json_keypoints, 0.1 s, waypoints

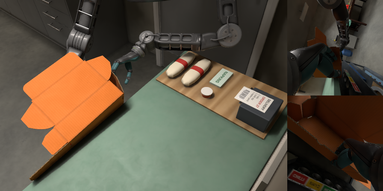R 552 -376 773, 60 60 -53, 38 37 85, 0, tips 17 38 124, 22 51 124, 4 50 123, -13 47 121. L 320 -211 842, 71 -20 -68, -16 89 -43, 40, tips 15 -19 124, 21 -74 125, 4 -74 125, -13 -75 121. Base. Camera 1120 -81 1608, -67 -3 -74, 5 100 -8
{"right": {"points": [479.3, -447.7, 836.1, 547.7, -379.2, 764.5, 555.3, -371.9, 781.5], "thumb": [17.4, 37.9, 123.6], "index": [21.7, 50.7, 124.3], "middle": [3.9, 49.6, 122.9], "ring": [-12.9, 47.1, 120.5]}, "left": {"points": [235.0, -186.8, 923.0, 315.1, -184.3, 828.8, 324.6, -237.3, 854.4], "thumb": [15.2, -19.3, 124.4], "index": [21.1, -73.7, 125.5], "middle": [4.2, -74.1, 125.4], "ring": [-12.7, -74.7, 121.4]}, "base": [0.0, 0.0, 0.000]}

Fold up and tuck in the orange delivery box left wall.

{"right": {"points": [480.8, -445.6, 837.4, 548.7, -377.7, 764.8, 556.4, -370.3, 781.7], "thumb": [21.0, 70.9, 106.6], "index": [19.2, 33.7, 115.7], "middle": [4.6, 42.8, 119.1], "ring": [-10.9, 43.3, 119.0]}, "left": {"points": [265.6, -219.4, 922.7, 344.7, -211.9, 828.0, 354.3, -266.2, 850.4], "thumb": [15.3, -19.1, 124.4], "index": [21.1, -74.5, 125.5], "middle": [4.3, -74.3, 125.4], "ring": [-12.7, -75.0, 121.4]}, "base": [0.2, 0.2, 0.000]}
